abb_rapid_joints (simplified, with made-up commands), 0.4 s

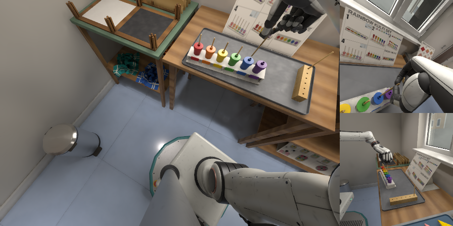R joints -33 -4 97 -63 80 48, 571 178 221, 9 -5 -99, 88 -47 10, 0, tips 25 55 154, 26 78 156, 9 63 96, -14 58 85, -31 57 77. Torso joints 270. Base. Camera -16 192 550, 28 23 -93, 63 -78 0
MoveAbsJ [-33.0,-3.5,97.4,-62.9,80.2,47.7], v10, fine, tool0;
g_MoveTo 0.0;
Set_thumb [24.7,54.7,154.2];
Set_index [26.2,77.8,156.1];
Set_middle [9.4,62.7,95.8];
Set_ring [-14.4,58.3,85.3];
Set_little [-30.6,57.1,77.4];
Set_torso [269.9];
Set_base [0.0,0.0,0.0];

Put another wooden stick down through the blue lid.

MoveAbsJ [-32.9,-4.2,99.5,-62.7,78.7,49.2], v30, fine, tool0;
g_MoveTo 0.5;
Set_thumb [24.4,57.7,153.1];
Set_index [26.2,75.4,155.0];
Set_middle [9.3,62.6,96.1];
Set_ring [-14.7,58.7,85.1];
Set_little [-30.0,57.0,77.3];
Set_base [-0.1,0.1,0.0];
